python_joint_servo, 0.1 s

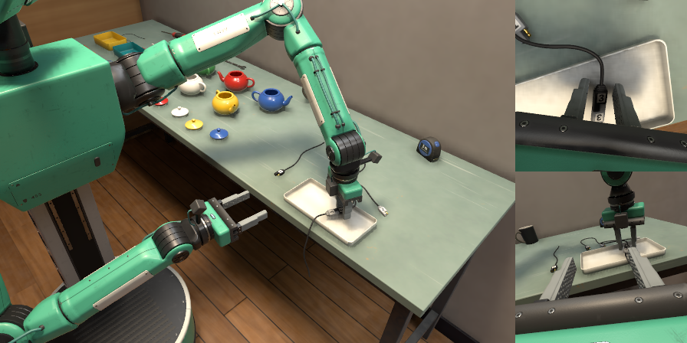R joints 36 2 -68 99 -132 16 -11, 450 305 107, 18 98 4, 98 -18 -1, 70. L joints -49 125 14 95 105 -50 -96, 562 533 23, 6 11 -99, 88 -48 0, 32. Torso joints 610. Camera 956 -152 759, -57 53 -63, 68 73 0
right.servo_j([0.629, 0.032, -1.186, 1.721, -2.305, 0.287, -0.199])
right.gripper.move(0.070)
left.servo_j([-0.854, 2.189, 0.249, 1.666, 1.835, -0.864, -1.676])
left.gripper.move(0.032)
torso.move(0.610)

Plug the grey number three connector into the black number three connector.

right.servo_j([0.628, 0.032, -1.185, 1.723, -2.306, 0.289, -0.198])
left.servo_j([-0.794, 2.187, 0.235, 1.686, 1.849, -0.899, -1.681])
